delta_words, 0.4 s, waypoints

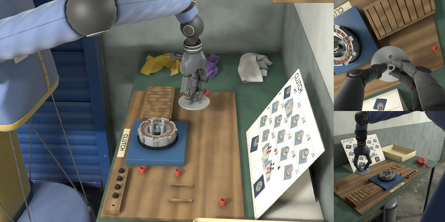R 68 876 1404, 2 100 0, 54 -1 84, 9, tips 0 -16 175, 15 16 177, -15 16 177. Base. Camera 1805, -2 56 83, 100 3 0

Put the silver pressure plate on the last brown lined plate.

R left 99 up 30 near 98 cw 16 tipleft 1 close 9t500512495i500491497m500492497 B500500500
